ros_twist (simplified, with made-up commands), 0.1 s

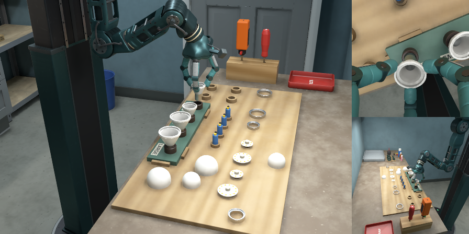R 355 88 111, 0 -1 -100, -62 -79 0, 39, tips 0 -28 152, 24 14 152, -24 14 151. Base. Camera 972 -962 642, -49 73 -47, 84 55 -3

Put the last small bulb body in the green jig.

twist: {linear: {x: -0.004, y: 0.001, z: -0.026}, angular: {x: 0.00, y: 0.00, z: 0.00}}
gripper: {position: 0.024}
thumb: {thumb_x: 0.000, thumb_y: 0.000, thumb_z: 0.000}
index: {index_x: 0.000, index_y: 0.000, index_z: 0.000}
middle: {middle_x: 0.000, middle_y: 0.000, middle_z: 0.000}
cmd_vel: {linear: {x: 0.000, y: 0.000}, angular: {z: 0.00}}
